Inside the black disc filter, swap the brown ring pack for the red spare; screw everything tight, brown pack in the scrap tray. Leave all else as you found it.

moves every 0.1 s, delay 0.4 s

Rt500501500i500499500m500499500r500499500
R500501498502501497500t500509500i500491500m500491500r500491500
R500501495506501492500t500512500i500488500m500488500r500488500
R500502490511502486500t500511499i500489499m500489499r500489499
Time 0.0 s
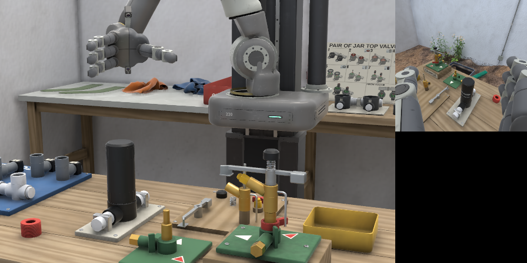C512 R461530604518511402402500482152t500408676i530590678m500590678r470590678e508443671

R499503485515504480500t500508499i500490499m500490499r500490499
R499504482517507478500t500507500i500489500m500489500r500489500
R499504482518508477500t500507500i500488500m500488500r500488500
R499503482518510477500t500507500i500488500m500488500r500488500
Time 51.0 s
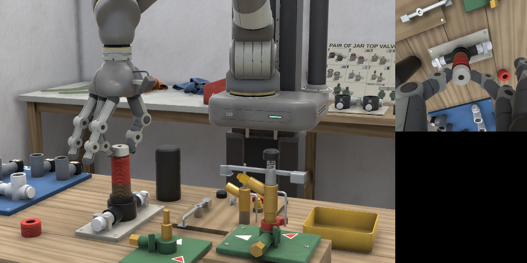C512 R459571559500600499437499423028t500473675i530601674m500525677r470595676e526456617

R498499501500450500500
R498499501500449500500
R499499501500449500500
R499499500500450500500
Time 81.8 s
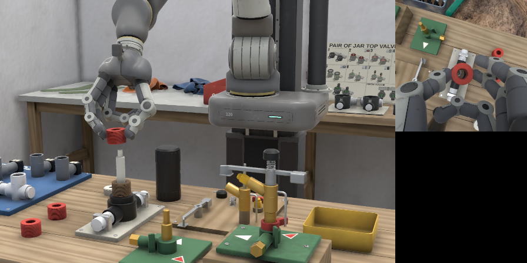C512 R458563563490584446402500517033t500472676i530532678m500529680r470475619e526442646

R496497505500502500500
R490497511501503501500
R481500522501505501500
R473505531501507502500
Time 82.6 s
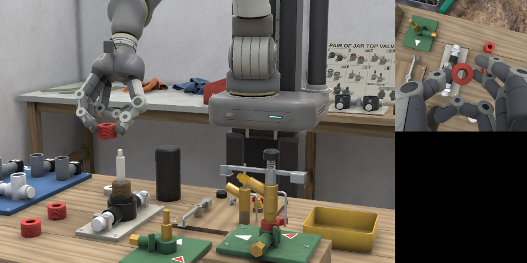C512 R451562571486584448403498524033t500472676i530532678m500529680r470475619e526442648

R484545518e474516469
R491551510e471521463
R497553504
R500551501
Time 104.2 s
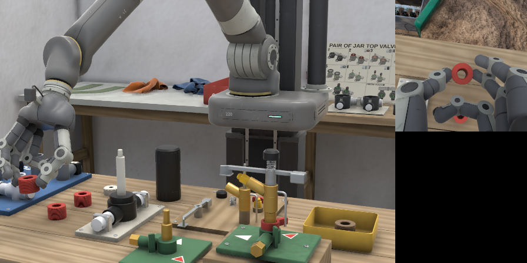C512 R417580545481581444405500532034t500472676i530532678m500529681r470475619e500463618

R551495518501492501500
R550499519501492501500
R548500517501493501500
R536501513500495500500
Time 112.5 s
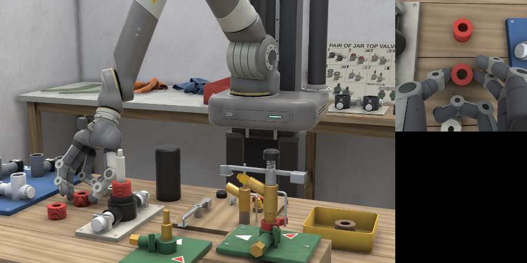C512 R433606590476583451410500544038t500470676i530532678m500531679r470475619e496460626

Rt500510498
Rt500512497
Rt500514496
R500499500
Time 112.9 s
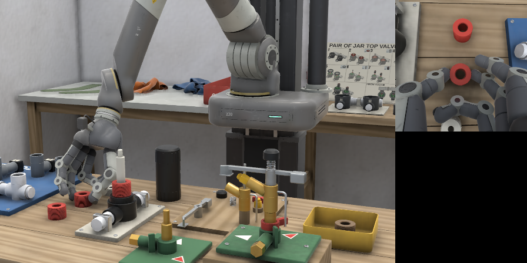C512 R433606590476583451410500544034t500468677i530532678m500526680r470475619e496460626

R500495500
R500489500
R500479500
R500474500
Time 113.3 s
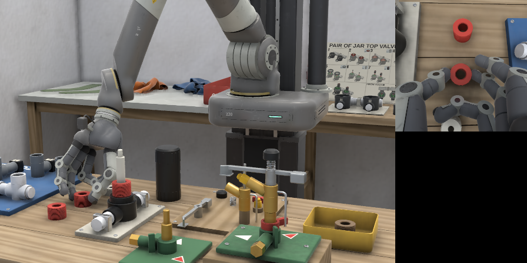C512 R433606590476583451410500544034t500470676i530532678m500527680r470475619e496460626

R500477500
R500485500
R499493500
hold
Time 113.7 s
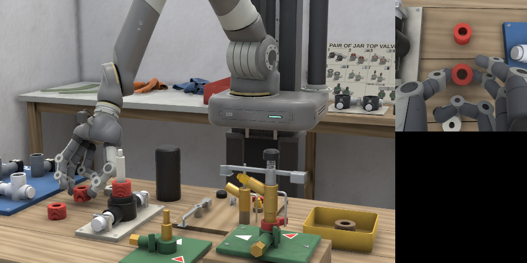C512 R433601590476583451410500544033t500472676i530532678m500529680r470475619e498457629

hold
R500500500
R500498500
R500493500
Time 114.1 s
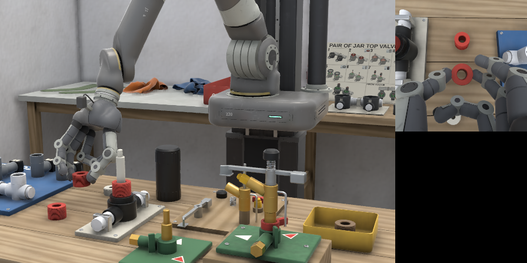C512 R433594590476583451410500544033t500472676i530532678m500529680r470475619e502453634

R501485500
R502472499
R503460496
R508455491
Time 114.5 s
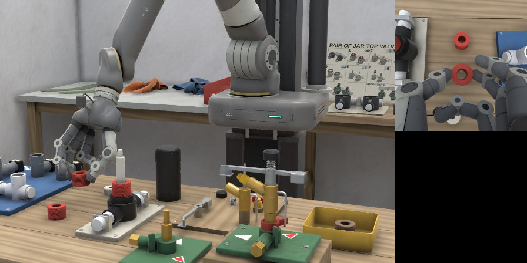C512 R433593590476583451410500544033t500472676i530532678m500529680r470475619e503452634

R514456485501499500500
R521463477501493500500
R526472471501488500500
R529483466501486501500
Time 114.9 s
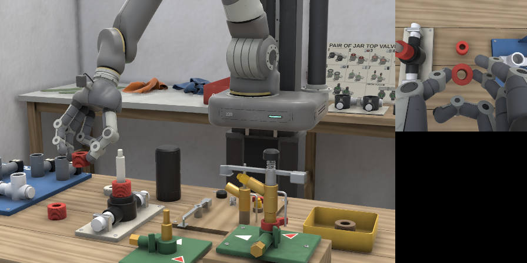C512 R434579589475583450410500544033t500472676i530532678m500529680r470475619e510447642

R532491464501486501500
R533496465500487501500
R529499468499489500500
R521500477499492500500
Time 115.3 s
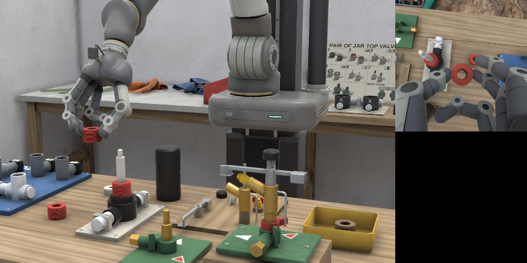C512 R443565580480584449407499536033t500472676i530532678m500529680r470475619e521442651

R513500485500495500500
R506499494
R502500498499499500500
R500500500
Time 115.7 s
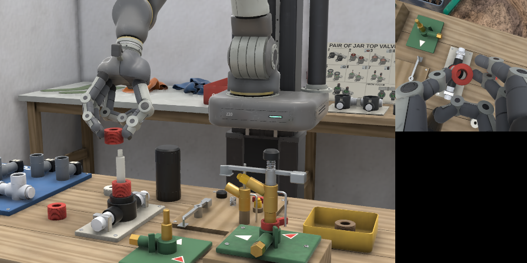C512 R456563565488584447402497517033t500472676i530532678m500529680r470475619e524442649

hold
hold
R499504501
R499510501
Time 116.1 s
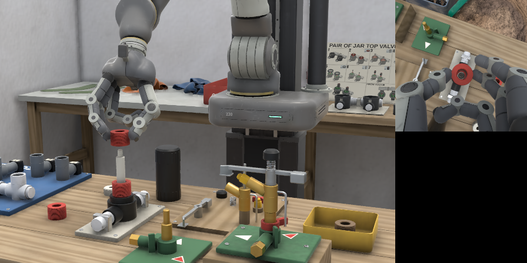C512 R460563561491584446401497513033t500472676i530532678m500529680r470475619e524442648

R499514500
R500517500
R501520500
R500522501
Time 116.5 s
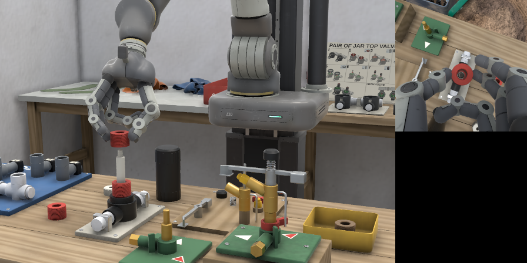C512 R460564561491583446401497513033t500472676i530532678m500529680r470475619e523442648

R499525500
R500527500
R500522500e493508485
R500513501e497505489
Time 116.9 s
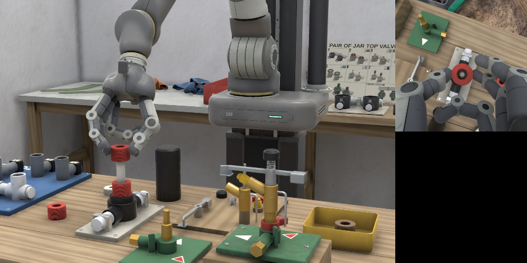C512 R460572561491584446401497513033t500472676i530532678m500529680r470475619e520444643

R500506501e498502496
hold
R500500500
hold
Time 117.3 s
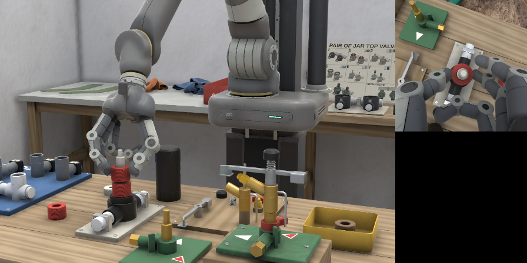C512 R460583561491584446401497513033t500472676i530532678m500529680r470475619e516447636

Rt500486500m500510500
Rt500484500
Rt500485499m500510500
Rt500484499m500509499
Rt500494500m500504499
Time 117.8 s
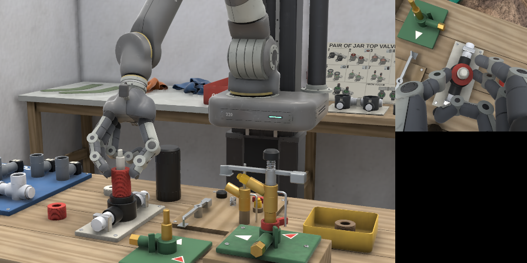C512 R460583561491583446401497513033t500472676i530532678m500529680r470475619e515448635

Rt500499500m500502498
Rt500503501m500500499
Rt500503500
hold
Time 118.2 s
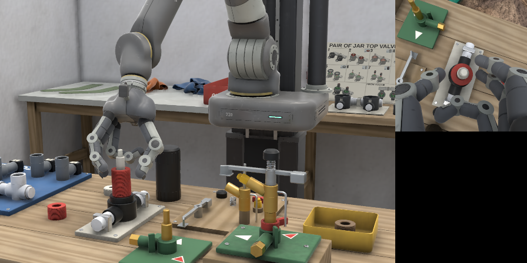C512 R460583561491583446401497513059t500457675i530532678m500539680r470475619e515448635

hold
R500492500t500501500
R500483500
R501470500
R499462500
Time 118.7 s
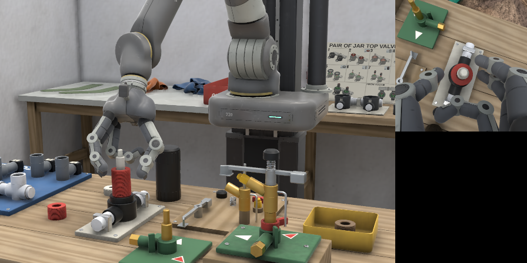C512 R460583561491583446401497513061t500456676i530532678m500541679r470475619e515448635

R492464502501502500500
R483472504501503500500
R473486505500505499500
R463497507500508499500
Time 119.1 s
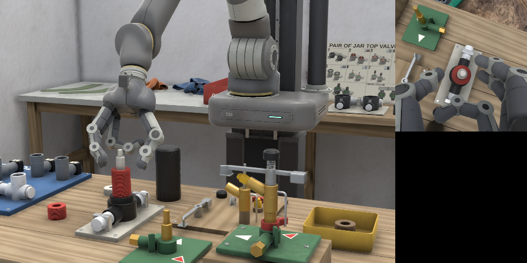C512 R460576561491583446401497513061t500457676i530532678m500541679r470475619e519445640

R455504509500510499500
R451508511500511499500
R453517511499511499500
R458526509499510499500
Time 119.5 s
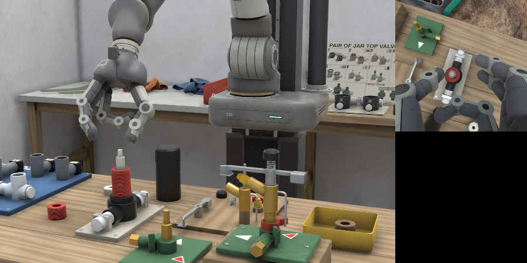C512 R453564563488584446402497517060t500457676i530532678m500541679r470475619e522443645

R470537506499507500500
R482546504
R492549503
R498547501e476521482
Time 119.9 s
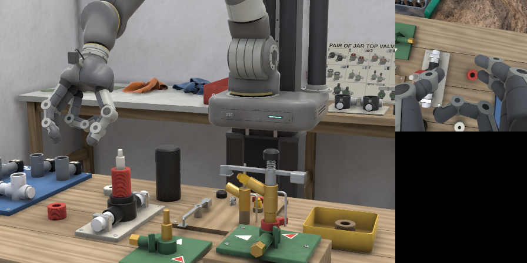C512 R435567566483584449405499531060t500457676i530532678m500541679r470475619e513448637

R501536500e483517486
R502523500
R501510501
R501503500
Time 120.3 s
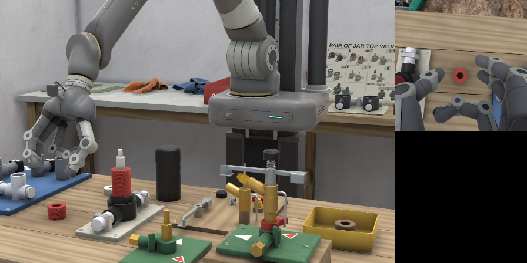C512 R423586569479584449408501538060t500457676i530532678m500541679r470475619e500457629

hold
hold
R501504500
R501508500
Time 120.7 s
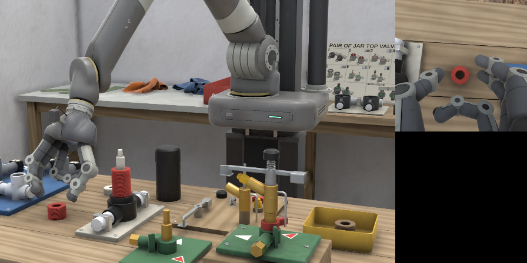C512 R423598569479584449408500538060t500457676i530532678m500541679r470475619e495462624

R500513500
R500516500
R501514500
R501509500
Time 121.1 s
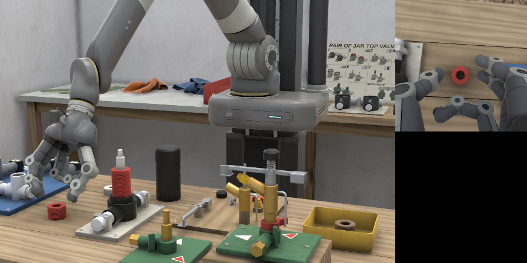C512 R423598569479583449408500539060t500457676i530532678m500541679r470475619e494462624

R500505501
hold
hold
hold
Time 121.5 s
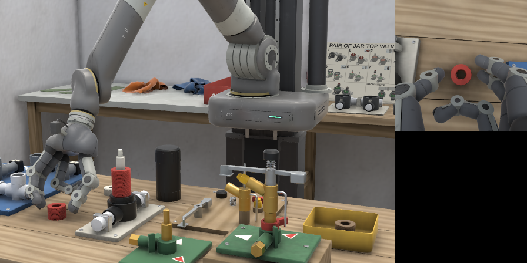C512 R423604569479584449408500538060t500457676i530532678m500541679r470475619e492466622

Rt500512500m500490499
Rt500514500m500491500
Rm500491501
Rm500492501
Rm500491500
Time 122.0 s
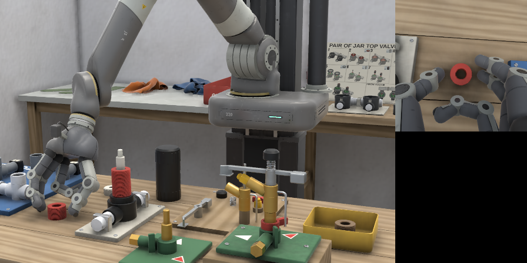C512 R423606569479583449408500538060t500457676i530532678m500541679r470475619e491467621

Rm500490499
Rt500503500m500489498
Rt500505500
Rt500507499
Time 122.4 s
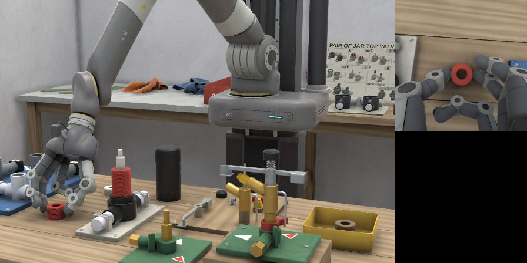C512 R423606569479584449408500538038t500470676i530532678m500531679r470475619e491467621

Rt500509498
Rt500511497
Rt500512497
R500499500
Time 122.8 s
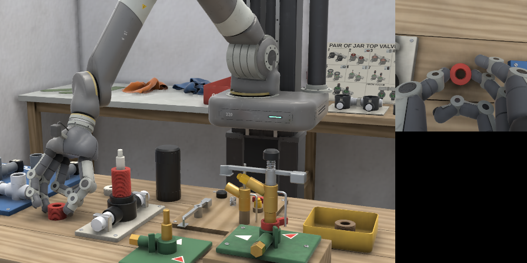C512 R423606569479583449408500538035t500469676i530532678m500527679r470475619e491466621

R500495500
R500489500
R501480500
R501474500
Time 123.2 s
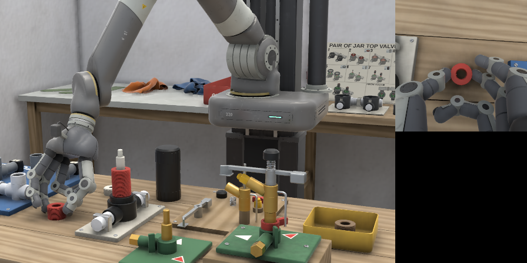C512 R423606569479583449408500538034t500471676i530532678m500528680r470475619e491466621

R500477500
R500485500
R500493500
hold
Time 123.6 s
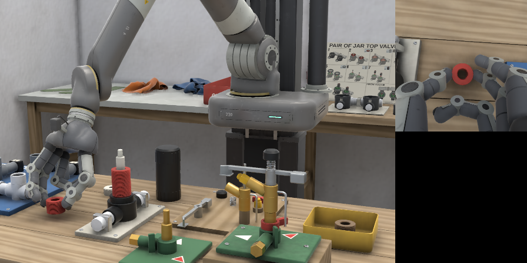C512 R423602569479584449408500538034t500473676i530532678m500530680r470475619e493463623

R500500500
hold
R500499500
R500493500
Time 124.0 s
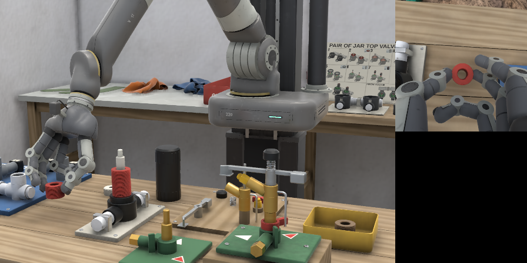C512 R423594569479583449408500539034t500473676i530532678m500530680r470475619e497460626

R500485500
R501472500
R503460499
R510455498
R517456496501499500500
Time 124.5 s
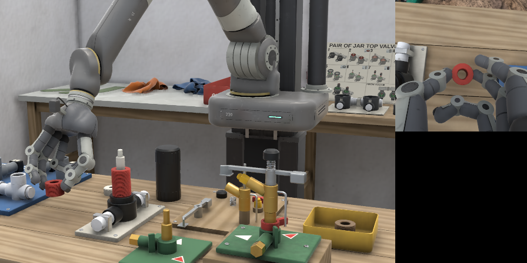C512 R423591569479584449408500539034t500473676i530532678m500530680r470475619e498459627

R527463493501495500500
R536471491501491500500
R543482491501489501500
R546491490500489501500
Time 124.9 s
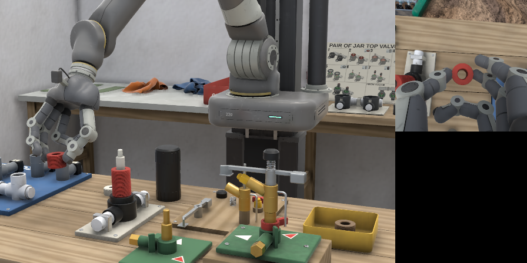C512 R426574569479583449408500538034t500473676i530532678m500530680r470475619e507452633

R546497489500489500500
R542499491500491500500
R530500494500493500500
R519500496500496500500
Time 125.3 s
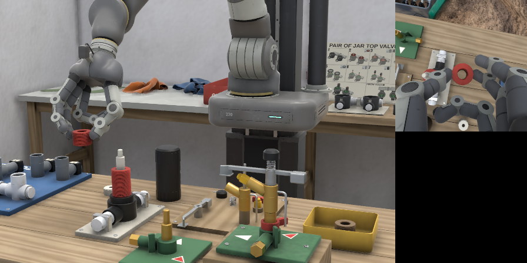C512 R443563565484584448403498526034t500473676i530532678m500530680r470475619e518445642

R508501498500498500500
R502500499
hold
R500500500
